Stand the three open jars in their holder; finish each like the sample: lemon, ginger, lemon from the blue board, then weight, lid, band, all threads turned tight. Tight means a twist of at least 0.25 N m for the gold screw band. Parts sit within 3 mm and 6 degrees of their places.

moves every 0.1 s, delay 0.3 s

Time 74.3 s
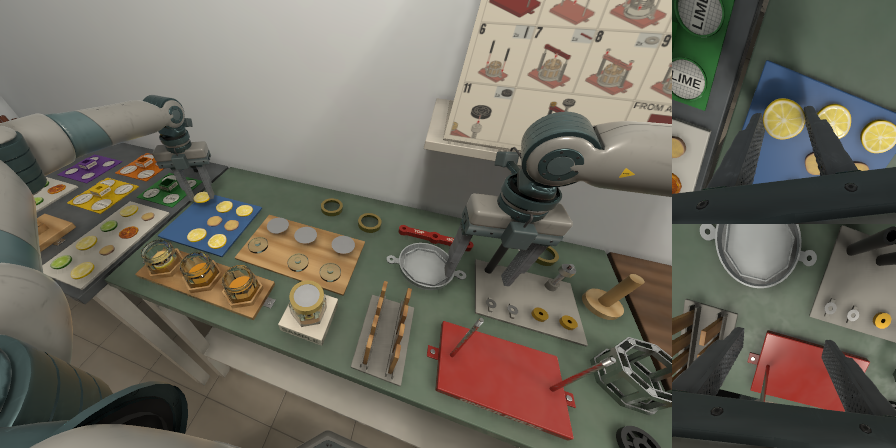C545 R567610323500600500598500480093e639534279 L395635413500600501598500518048e372553331 E520545

L496481428
L496484427
L496488427
L496493428
L497500435
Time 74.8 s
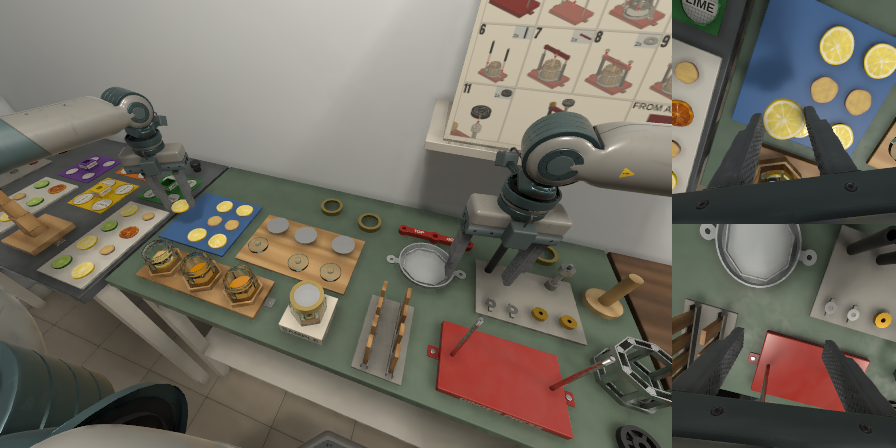C545 R567610323500600500598500480093e639534279 L394624387500600501598500518048e355551311 E520545

L497506443e484508458
L498512460499500500500
L499515476
L500512489
hold
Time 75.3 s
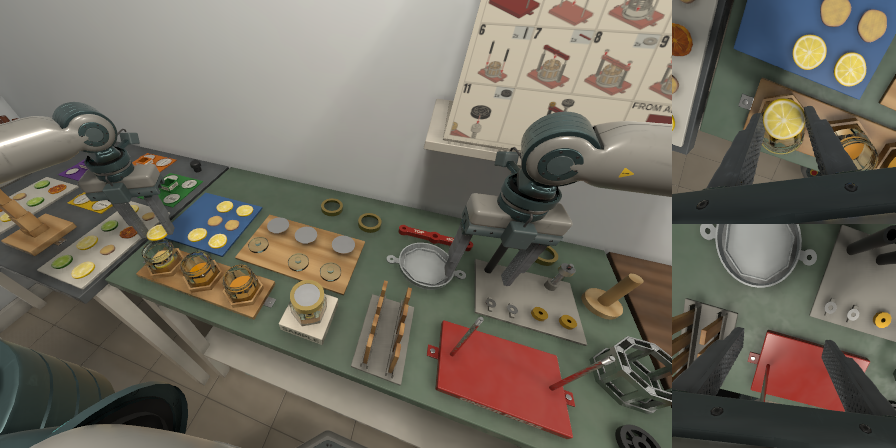C545 R567610324500600500598500480093e639534280 L392622361500600501598500518048e344553289 E520545

L501502498
hold
hold
L501499499500500500513
hold
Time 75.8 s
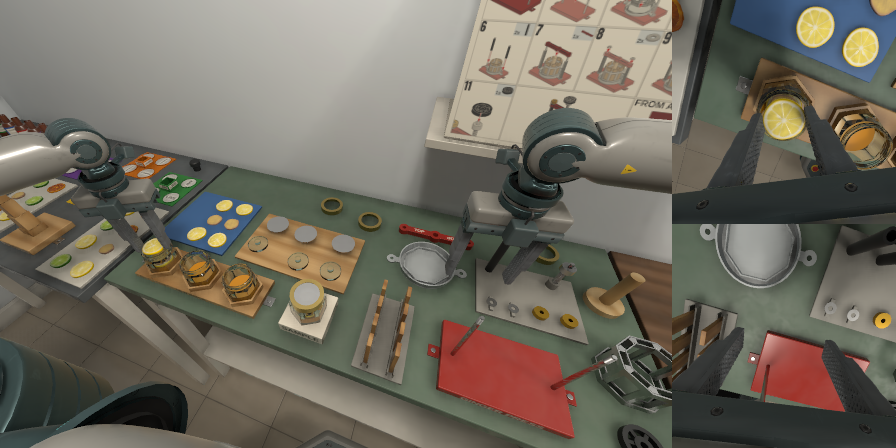C545 R567609324500600500598500480093e639534280 L391625355500600500598500518048e343554285 E520545

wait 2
L501498499
L507493501
L517489504
L533487509
L547490513500500500497
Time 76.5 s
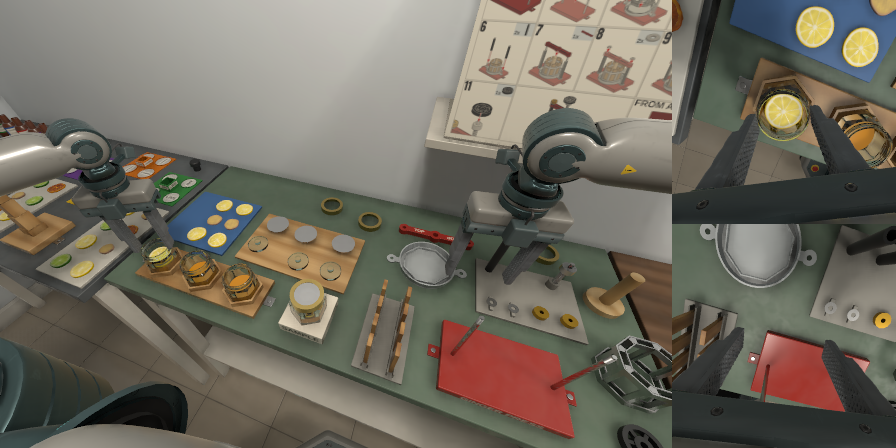C545 R567609324500600500598500480093e639534280 L392625355500600500598500518061e343554285 E520545

L558494517e522492552
Re500499501 L564498519e527489557
L566501519500500500497
L565503519
L564507518501500500497
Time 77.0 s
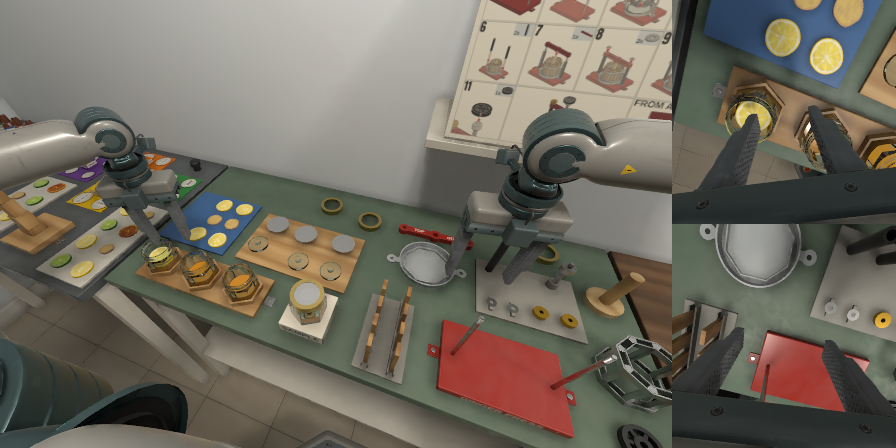C545 R567609324500600500598500480093e639534280 L405622359500600500598500518058e347553297 E520545

L562510517
L556513516501500499497e538498546
L548515513e534499538
L535516509500500499497
L524515506
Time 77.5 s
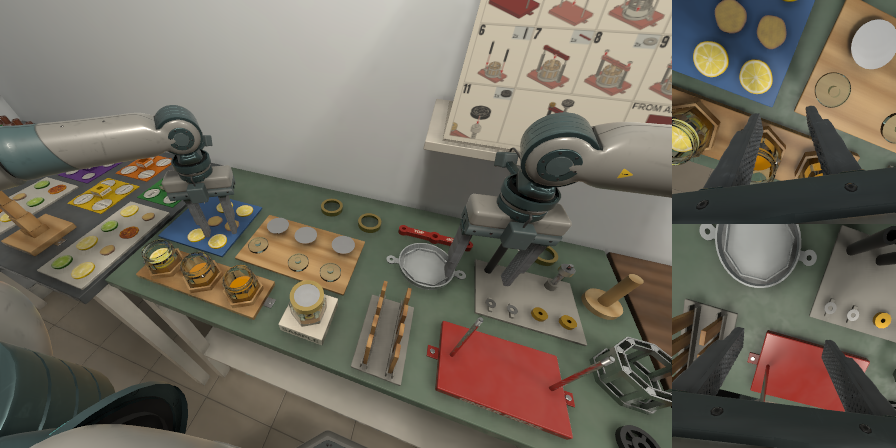C545 R567610324500600500598500480093e639534280 L431625367499600500598501518052e361550319 E520545

L514509503500500500497
hold
L502501499501500500497
hold
L500499499501500500497
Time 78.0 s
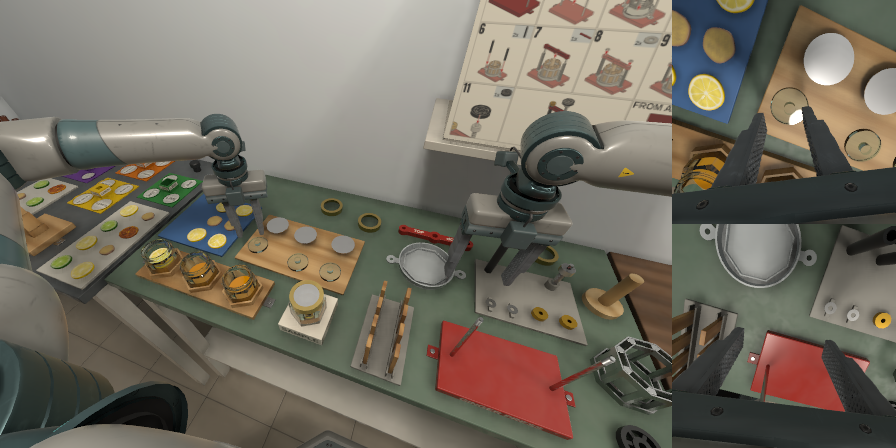C545 R567610323500600500598500480093e639534279 L445631371500600500598500518043e371550331 E520545

L500499499500500500500
L500499499500500500497
hold
L501499499500500500497
L502502498500500500496
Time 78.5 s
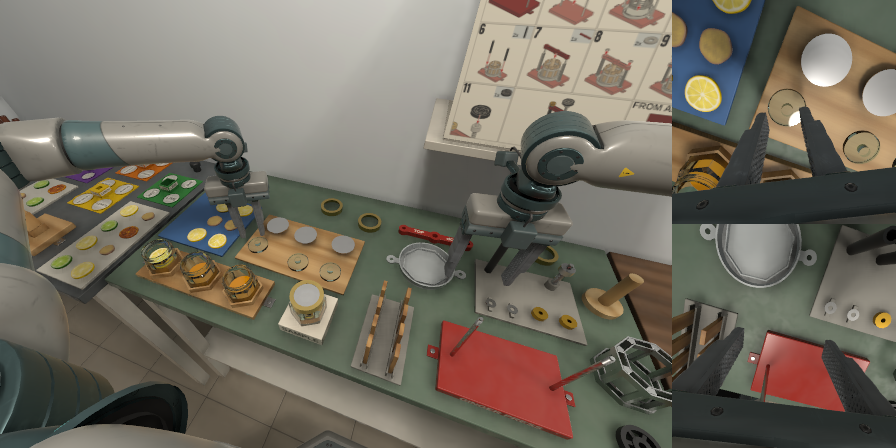C545 R567610323500600500598500480093e639534280 L445632372500600500598500518037e372551331 E520545

L504508498
L504515499
L503520499
L502520499
L501517499
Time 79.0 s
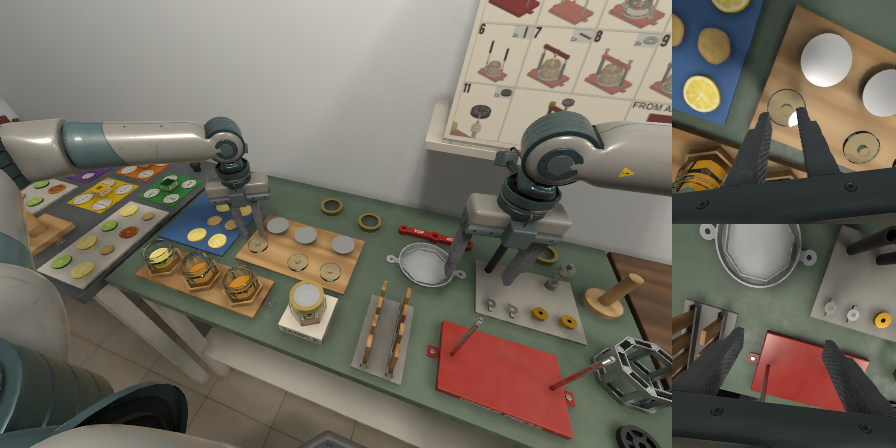C545 R567610323500600500598500480093e639534280 L446633371500600500598500518030e372551331 E520545

L501511499
L501506499
hold
hold
hold
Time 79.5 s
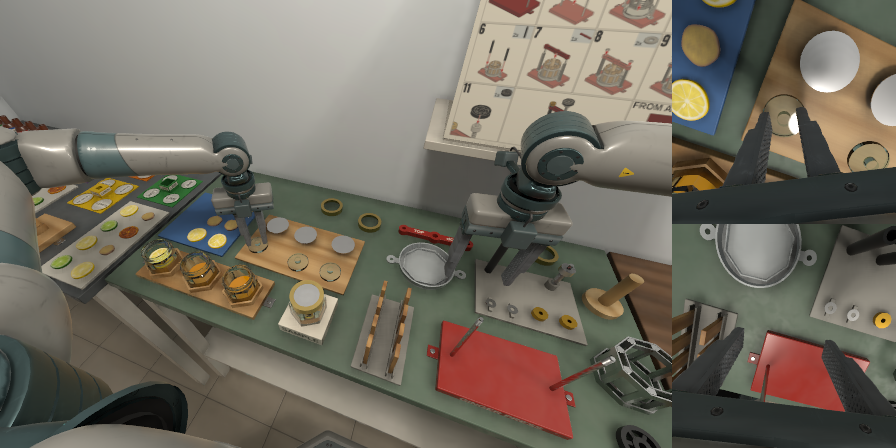C545 R567610323500600500598500480093e639534279 L446641372500600500598500518030e373554332 E520545

L500499499500500500480
hold
hold
hold
L501498498
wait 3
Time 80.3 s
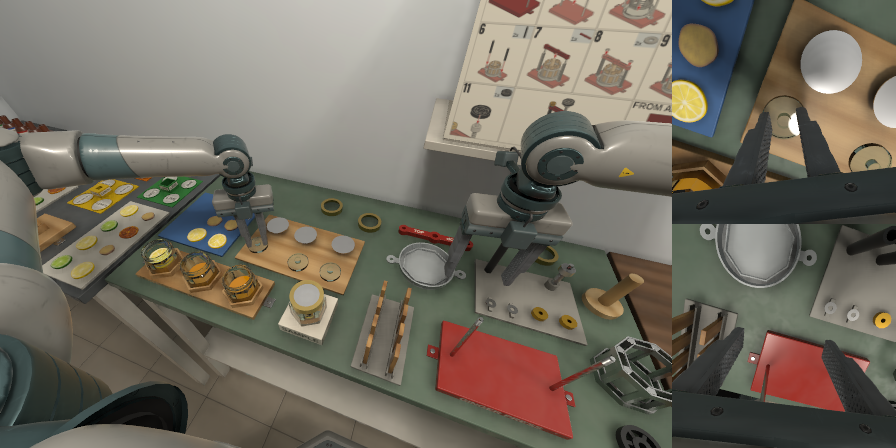C545 R567610323500600500598500480093e639534279 L446641372500600500598500518030e373554333 E520545

hold
L500499499500500500495
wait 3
L499489498
L495479497
L484467494
L471462489
L458461486
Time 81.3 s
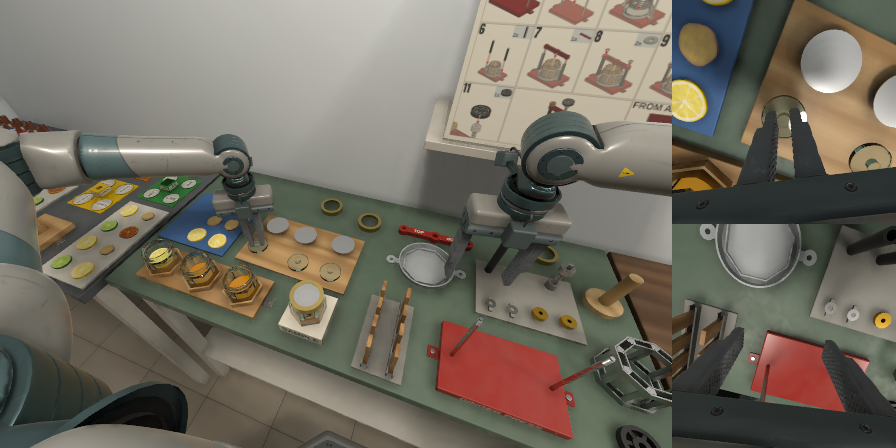C545 R567610323500600500598500480093e639534279 L446641371500600500598500518015e373554332 E520545

L450464483500500500500
L445469482
L442474480
L440479480
L439484480
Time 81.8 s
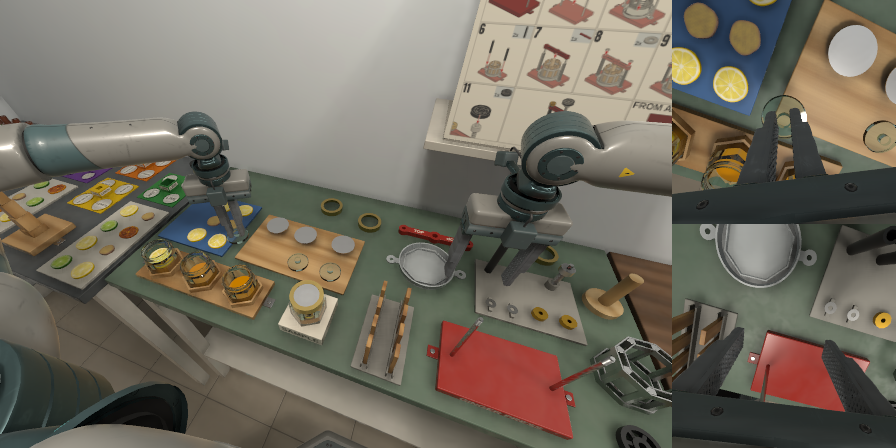C545 R567610323500600500598500480093e639534279 L434627368500600500598500518015e363551322 E520545

L439488480
L441492480
L447498482
L454503484
L467509488
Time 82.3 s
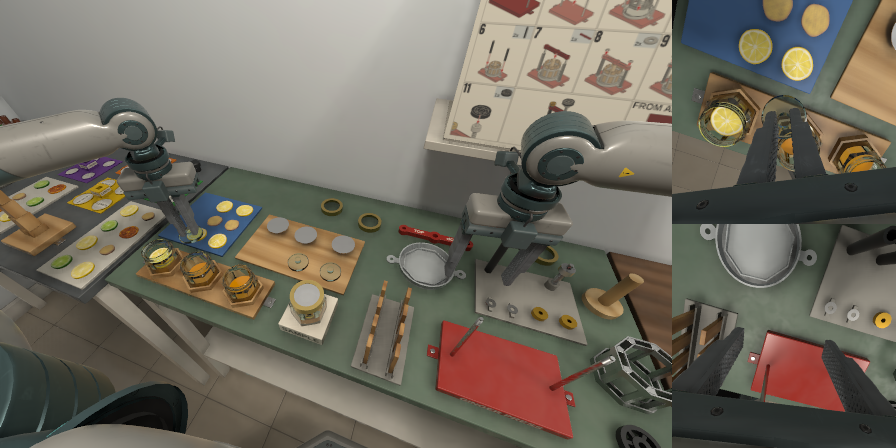C545 R567610324500600500598500480093e639534280 L410619361500600500598500518015e349552300 E520545

L480511492e495506484
L491509496
hold
hold
L500499498
